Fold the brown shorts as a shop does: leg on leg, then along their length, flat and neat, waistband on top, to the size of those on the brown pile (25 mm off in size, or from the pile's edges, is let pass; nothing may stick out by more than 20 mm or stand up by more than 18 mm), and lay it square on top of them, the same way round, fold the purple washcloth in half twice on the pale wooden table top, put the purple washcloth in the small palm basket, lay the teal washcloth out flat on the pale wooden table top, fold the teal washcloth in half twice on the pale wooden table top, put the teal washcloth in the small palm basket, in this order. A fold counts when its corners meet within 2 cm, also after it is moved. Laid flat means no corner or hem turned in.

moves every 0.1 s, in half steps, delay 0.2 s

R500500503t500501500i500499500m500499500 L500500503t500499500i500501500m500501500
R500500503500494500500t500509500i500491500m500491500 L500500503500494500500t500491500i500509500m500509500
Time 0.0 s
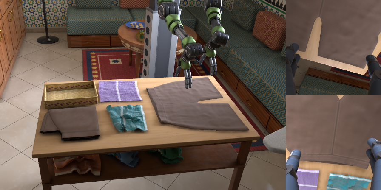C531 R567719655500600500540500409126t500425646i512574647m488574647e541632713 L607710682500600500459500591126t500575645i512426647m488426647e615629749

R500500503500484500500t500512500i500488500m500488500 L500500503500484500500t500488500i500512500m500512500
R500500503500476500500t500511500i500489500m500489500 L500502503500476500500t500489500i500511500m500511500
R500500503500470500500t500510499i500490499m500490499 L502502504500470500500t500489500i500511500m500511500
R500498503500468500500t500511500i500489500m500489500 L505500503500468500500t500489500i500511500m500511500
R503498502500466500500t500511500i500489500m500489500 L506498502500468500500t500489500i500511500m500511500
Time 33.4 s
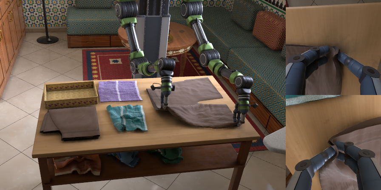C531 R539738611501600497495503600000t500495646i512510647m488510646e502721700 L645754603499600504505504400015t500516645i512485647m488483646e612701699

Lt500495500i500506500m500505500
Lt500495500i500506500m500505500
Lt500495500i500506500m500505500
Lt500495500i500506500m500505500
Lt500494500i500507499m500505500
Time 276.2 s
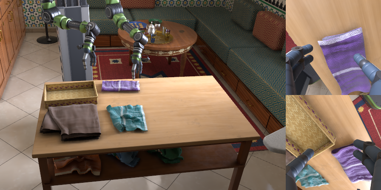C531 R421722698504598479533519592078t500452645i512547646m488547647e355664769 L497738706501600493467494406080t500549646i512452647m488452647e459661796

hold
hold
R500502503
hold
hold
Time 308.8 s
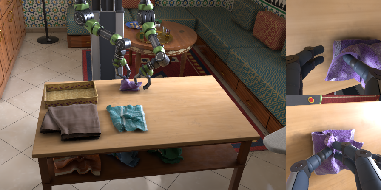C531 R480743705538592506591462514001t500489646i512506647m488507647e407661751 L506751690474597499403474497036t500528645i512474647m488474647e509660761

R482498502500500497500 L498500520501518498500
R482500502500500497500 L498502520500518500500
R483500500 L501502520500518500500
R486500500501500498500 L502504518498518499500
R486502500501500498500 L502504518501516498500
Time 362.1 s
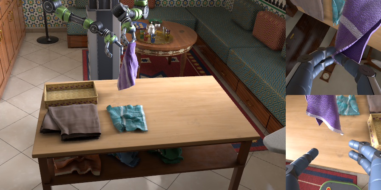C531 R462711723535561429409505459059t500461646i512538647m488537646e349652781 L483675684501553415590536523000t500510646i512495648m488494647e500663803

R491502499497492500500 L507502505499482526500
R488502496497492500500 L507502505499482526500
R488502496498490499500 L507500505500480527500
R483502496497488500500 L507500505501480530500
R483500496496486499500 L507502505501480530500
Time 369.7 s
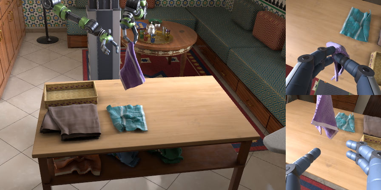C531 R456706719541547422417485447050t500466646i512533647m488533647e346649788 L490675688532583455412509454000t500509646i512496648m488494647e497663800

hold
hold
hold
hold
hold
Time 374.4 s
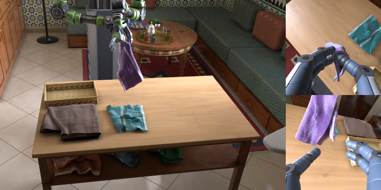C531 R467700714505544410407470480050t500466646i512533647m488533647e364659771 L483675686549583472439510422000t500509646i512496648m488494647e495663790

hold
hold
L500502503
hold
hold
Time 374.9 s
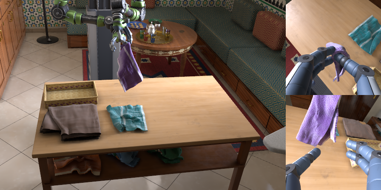C531 R468700714505543410407469480050t500466646i512533647m488533647e364659770 L483675686549583473439510421000t500509646i512496648m488494647e494663789

hold
hold
hold
hold
R499506494t500504500i500496500m500496500
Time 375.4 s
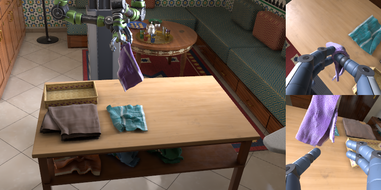C531 R468700714505543410407469480050t500466646i512533647m488533647e364659770 L483675686549583473439510421000t500509646i512496648m488494647e494663789

R500510486t500505500i500495500m500495500
R502514472t500505500i500495500
R505516462t500505500i500495500m500495500
R503520453t500505500i500495500m500495500
R504520449t500505500i500495500m500495500
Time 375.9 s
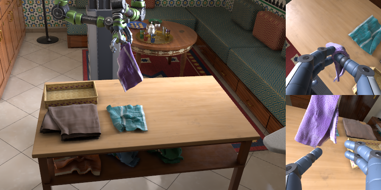C531 R468701712505543410407469480044t500469646i512530647m488530647e365659771 L483675686549583473439510421000t500509646i512496648m488494647e494663790

R503520451t500503499i500498499m500498499
R503518453t500506498i500495499m500496499
R504516463t500502500i500499500m500499500
R502512472t500504500i500497500m500497500
Rt500504499i500496499m500496499
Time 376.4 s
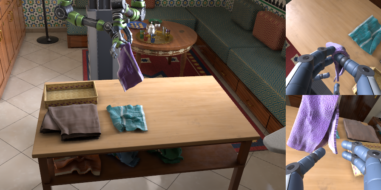C531 R469705700505543410407469480030t500476645i512524646m488524646e370660774 L483675686549583473439510421000t500509646i512496648m488494647e494663789

R501504496t500498501i500501501m500500501
Ri500502501
hold
Ri500501500m500501500
Rt500499500
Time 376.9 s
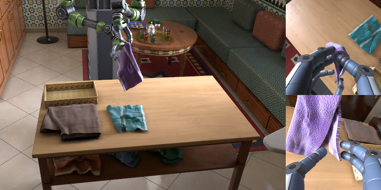C531 R469706696505543410407469480027t500478645i512522647m488522646e372661775 L483675686549583473439510421000t500509646i512496648m488494647e494663790

hold
R499502504
hold
hold
R500502503
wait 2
Rt500505500i500495500m500495500
hold
Rt500506500i500495500m500495500
Rt500506500i500495500m500495500
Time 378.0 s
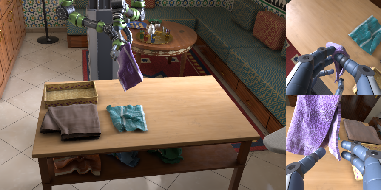C531 R469707696505543410407469480030t500476646i512523647m488523647e372661775 L483675686549583473439510421000t500509646i512496648m488494647e494663790

Rt500506500i500495500m500495500
Rt500506500i500495500m500495500
Rt500506500i500495500m500495500
Rt500506500i500495500m500495500
Rt500506500i500495500m500495500
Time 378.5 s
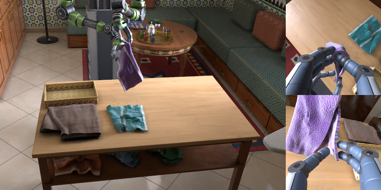C531 R469707696505543410407469480013t500485646i512515647m488515647e372661775 L483675686549583473439510421000t500509646i512496648m488494647e494663790

Rt500506500i500494500m500495500
Rt500506500i500494500m500495500
Rt500506500i500494500m500494500
Rt500506499i500493499m500494499
Rt500503499i500492499m500492499
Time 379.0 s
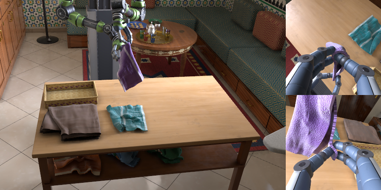C531 R469707696505543410407469480000t500493646i512509647m488509647e372661775 L483675686549583473439510421000t500509646i512496648m488494647e494663790

Rt500507497i500494498m500495498
Rt500511495i500492496m500492496
Rt500514494i500491495m500491496
hold
hold
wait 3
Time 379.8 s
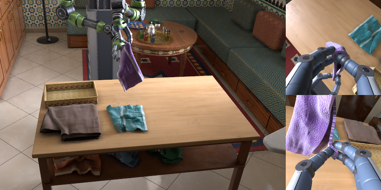C531 R469707696505543410407469480000t500493647i512508648m488507648e372661775 L483675686549583473439510421000t500509646i512496648m488494647e494663790

R496500499501498506500 L502502501505510496500
R492500497500496510500 L503504500509520494500
R489500495502492514500 L504504498511528491500
R487500494504490512500 L507506497511530491500
R487498494504488512500 L507504497509532491500
R487498494503488510500 L507504497507532490500
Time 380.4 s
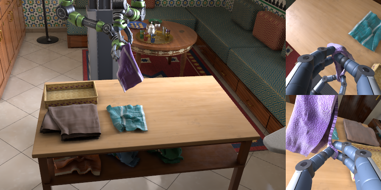C531 R468706695505544411410464477000t500493647i512508648m488507648e372661775 L484676686549582471431517430000t500509646i512496648m488494647e494663789

R489498492503486510500 L507504497504532491500
R489498492504486508500 L506506499502534490500
R489496492504484508500 L506506499501534491500
R489496492504484505500 L508506499499536492500
R487496491504484505500 L508506499496536492500
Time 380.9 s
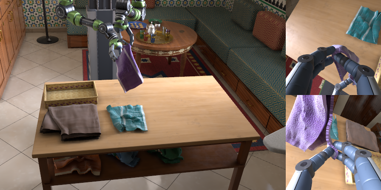C531 R465706693511548413415458467000t500493647i512508648m488507648e371660778 L485676685547580463417525451000t500509646i512496648m488494647e495663790

R487496491504484505500 L508506499495536494500
R490496490504482505500 L507504497495538494500
R490496490504482505500 L508504499492538494500
R491494489504482505500 L508506499492538494500
R491494489504480505500 L508506499491538496500
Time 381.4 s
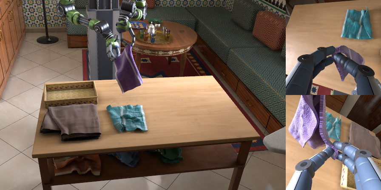C531 R463705691519551416422456456000t500493647i512508648m488507648e371660782 L487677683539577449408529473000t500509646i512496648m488494647e497663795

R491492489504480505500 L508506499491540496500
R491492489502480504500 L508506499491540496500
R491492489504482505500 L510506497491540496500
R491492489504482505500 L510506497492540497500
R492492487503482507500 L510506497492540497500
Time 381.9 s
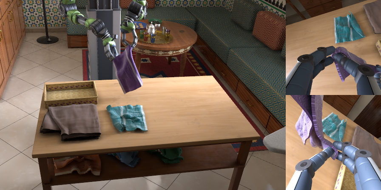C531 R461703688531554422432455442000t500493647i512507648m488507648e374660785 L488678682522571433405532502000t500509646i512495648m488494647e497663800

R492492487503482507500 L510506497492540497500
R492490487501482508500 L510506497493540495500
R492490487501484508500 L510506497493538495500
R492490487500484510500 L508506496494536491500
R492490487500484510500 L508506496495536489500
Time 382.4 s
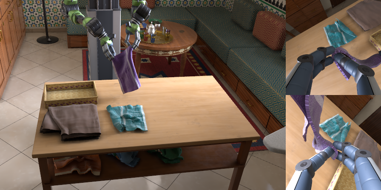C531 R459701685538558428442453433000t500493647i512507648m488507648e378661784 L490679681504567426410535527000t500509646i512495648m488494647e496663800

R493488485499484512500 L508506496496534488500
R495490487498486513500 L508506496496534485500
R496490485497486515500 L508504496495532482500
R498488486496486517500 L508506496495530479500
R496486488496488517500 L508504496494528477500
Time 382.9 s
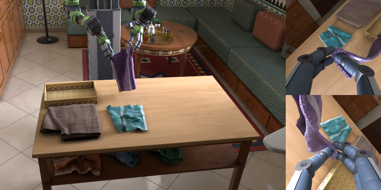C531 R458698681542561433457448426000t500493647i512507648m488507648e382662780 L492680679487564424426544551000t500509646i512495648m488494647e497663794

R496486488496488517500 L506504495495526472500
R496486488493488517500 L505506496495524469500
R498486486490488518500 L505506496493524468500
R499486484490488518500 L505506496494524467500
R498486486491490516500 L505504496494522467500
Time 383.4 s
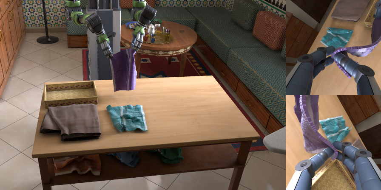C531 R457695678540564435470442425000t500493647i512507648m488507648e385662775 L493681678483564425446558561000t500509646i512495648m488494647e498663790

R498486486491490516500 L505504496494522467500
R499486487491490516500 L505504496494522467500
R500486486491488516500 L507504497494522467500
R500486486491488516500 L507506497494522467500
R500486486491490516500 L505506496495522469500
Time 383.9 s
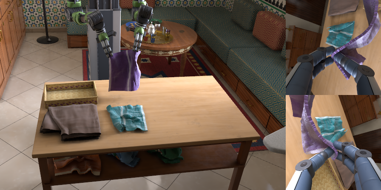C531 R457692675538564433485433427000t500493647i512507648m488507648e388663771 L495682677486564425475571566000t500509646i512495648m488494647e498663788

R501486488491490516500 L505506496495522469500
R502484487491490516500 L505504496495522469500
R502484487492488514500 L505504496495522469500
R500484486492488514500 L504504498496520471500
R500484486494490513500 L504504498496520471500
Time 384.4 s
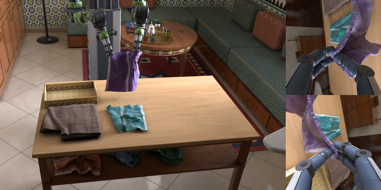C531 R457688671536564432501427432000t500494647i512507648m488507648e391663766 L496683675489564424508577564000t500509646i512495648m488494647e497663788

R502484487494490513500 L505504496495520472500
R502484487494490513500 L504506498496520475500
R501490491494492508500 L503504500497514483500
hold
L500500503500502497500
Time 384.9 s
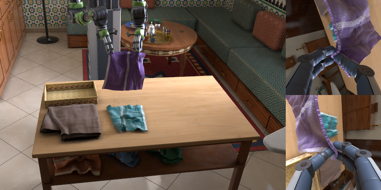C531 R457684667535564432514424436000t500494647i512507648m488507648e394663762 L498684674491564424534574558000t500509646i512495648m488495647e497663789

hold
hold
hold
hold
hold
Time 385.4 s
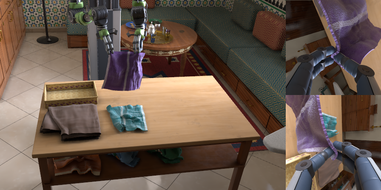C531 R457684667535564432516424437000t500494647i512507648m488507648e394663762 L498684674491564424537573557000t500509646i512495648m488495647e497663789

hold
hold
hold
L499502502
hold
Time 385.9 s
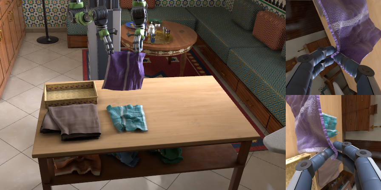C531 R458684667535564432515424437000t500494647i512507648m488507648e394663762 L498684674491564424537573557000t500509646i512495648m488495647e497663789

hold
hold
hold
hold
hold
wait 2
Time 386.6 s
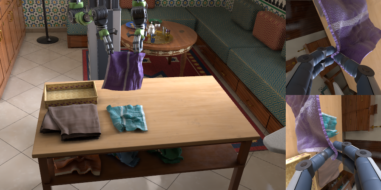C531 R458684667535564432515424437000t500494647i512507648m488507648e394663762 L498684674491564424537573557000t500509646i512495648m488495647e497663789

B500501500
B501509496
B502523491
B504537486
B505543483
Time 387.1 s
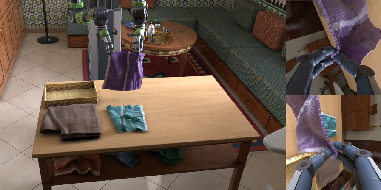C531 R458684667535564431515424437000t500494647i512507648m488507648e395663762 L498684674490564424538573557000t500509646i512495648m488495647e498663789

B505542483
B504533487
B502518493
hold
hold
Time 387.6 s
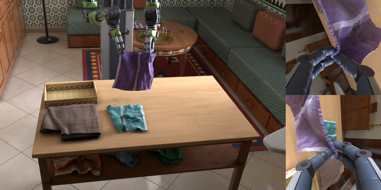C531 R474684669531564430512424436000t500494647i512507648m488507648e414663767 L514684674486564424539574555000t500509646i512495648m488495647e518663788

hold
hold
R515500503
hold
hold
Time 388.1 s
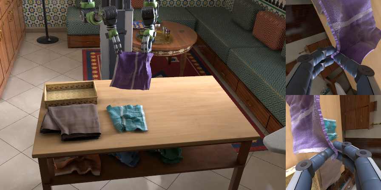C531 R470684669531564430511424436000t500494647i512507648m488507648e414663768 L511684674486564425541573555000t500509646i512495648m488495647e518663788

hold
hold
hold
hold
hold
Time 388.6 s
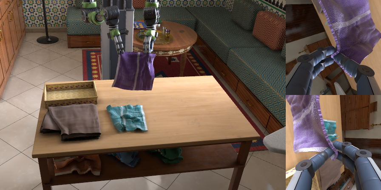C531 R472683669531564430511424436000t500494647i512507648m488507648e415663767 L513684674486564425540573555000t500509646i512495648m488495647e519663788

hold
hold
hold
hold
R505504496 L505504496
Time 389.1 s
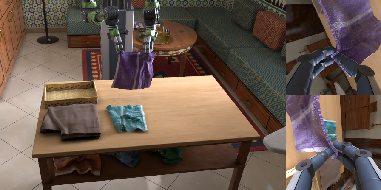C531 R472684669531564430511424436000t500494647i512507648m488507648e414663767 L513684674486564425540573555000t500509646i512495648m488495647e519663788

R512508489 L511508491
R519512484502498501500 L520512485501500498500
R521514481 L521514483
R522518479 L523518482
R522522479499498502500 L523520484500500497500
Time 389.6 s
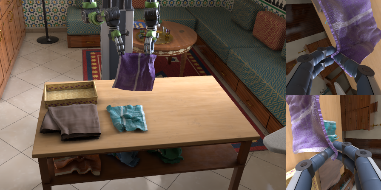C531 R474685667531564430512424436000t500494647i512507648m488507648e416662765 L515685672486564425541573555000t500509646i512495648m488495647e519663787

R521526483500498503500 L522526486501500496500
R519530487 L520530489
R517536490502498501500 L516538494502500497500
R511546495 L513544499502500497500
R506552502502496501500 L505550506
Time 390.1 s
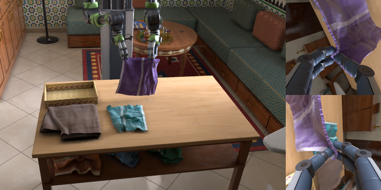C531 R479690662531565431514425436000t500494647i512507648m488507648e419662761 L519690668487565425542572555000t500509646i512495648m488495647e519662784

R501556508 L501556513501500496500
R496558517502496501500 L495558521501500496500
R489558522 L492558526
R484556526502498504500 L487556532502500497500
R482554529502496504500 L483554535502502497500
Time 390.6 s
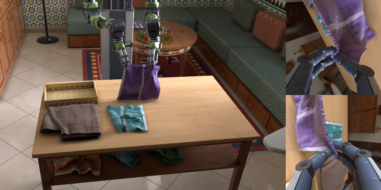C531 R480701662532566432516426435000t500494647i512507648m488507648e419662761 L521701669489566426544570556000t500509646i512495648m488495647e519663787

R480552535 L480552539503502495500
R477550540502496501500 L476550542
R473548542502498501500 L473548545502500497500
R471548545503496502500 L471548545501500496500
R471548545 L471546545502500494500
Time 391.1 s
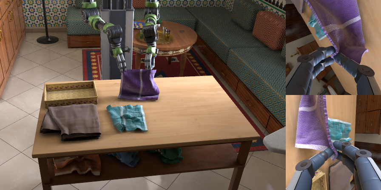C531 R476713669532568434519427434000t500494647i512507648m488507648e415663767 L517713677490568427546568557000t500509646i512495648m488495647e519663794

R471548545502496504500 L471546545
R471546545 L471546545
R469546547 L471548548
R471546548 L471546548
R469546547 L469546547
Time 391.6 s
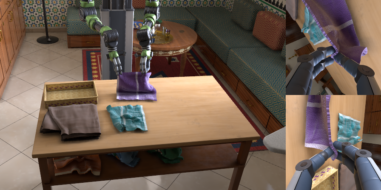C531 R470724679532570436522429434000t500494647i512507648m488507648e410663775 L511723687493569428548565558000t500509646i512495648m488495647e520663801

R469544547 L471544545
R471542545 L471542545
R471540545 L472540547
R472538547 L469538547
R471536548 L471536548
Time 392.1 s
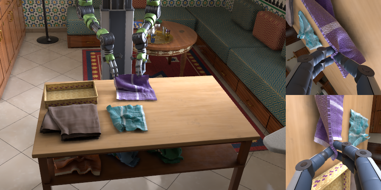C531 R462734690532570436522429434000t500494647i512507648m488507648e404662784 L503734698493569428548565558000t500509646i512495648m488495647e523662807

R472534547 L472534547
R472532547 L473532545
R473528545 L473528545
R476526544 L476526544
R477524543 L477522543
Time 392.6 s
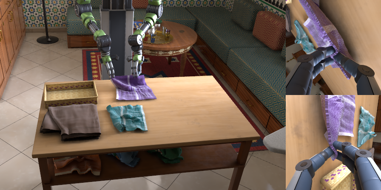C531 R456742700532570436522429434000t500494647i512507648m488507648e399660792 L497742708493569428548566558000t500509646i512495648m488495647e526661810

R481520541 L481520541
R481518541 L481518541
R484514537 L485516538
R485514536 L485514536
R487512532 L487514532
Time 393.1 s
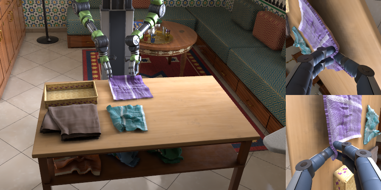C531 R451746710532570436522429434000t500494647i512507648m488507648e395658798 L492746718493569428548566558000t500509646i512495648m488495647e530661812

R488512531 L488512531
R490510528 L492510529
R493508524 L493508524
R496506517 L494506515
hold
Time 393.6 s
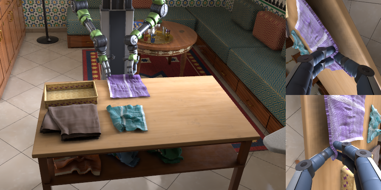C531 R449748717532570436522429434000t500494647i512507648m488507648e391656801 L490748725493569428548566558000t500509646i512495648m488495647e534660813

hold
hold
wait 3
R501502498
hold
hold
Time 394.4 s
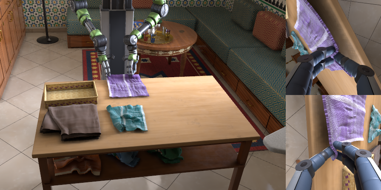C531 R448749718532570436522429434000t500494647i512507648m488507648e390656802 L489749726492569428548566558000t500509646i512495648m488495647e535660813

hold
R500506507 L499506504
R499508516 L498508513
R498512523 L499512522
R497514525 L499514526
R499518526 L500518527
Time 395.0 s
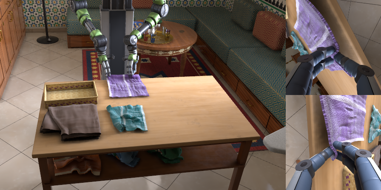C531 R448749718532570436522429434000t500494647i512507648m488507648e389656802 L489749726492569428548566558000t500509646i512495648m488495647e536660813

R498522523 L500522524
R501524520 L501524520
R500524517 L500524514
R500522510 L499522512
R500518507 L500520507
